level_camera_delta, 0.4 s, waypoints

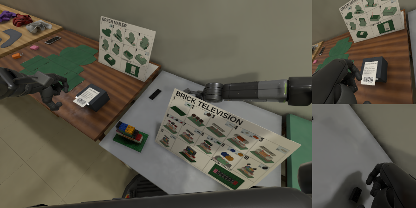R 233 590 410, -2 99 -13, 17 13 98, 27, tips 16 18 106, 16 76 108, 6 43 74, -10 40 66, -21 39 59. L -325 353 275, 1 100 0, 7 0 -100, 28, tips 16 -17 107, 17 -76 108, 6 -44 74, -10 -40 66, -21 -39 59. Base. Camera 634, 0 81 58, 100 0 0

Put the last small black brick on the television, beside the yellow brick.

R498533502501500501501t500500500i500501500m500500500r500500500l500500500 L500500500500500500501t500500500i500499500m500500499r500500500l501500499 B500500500
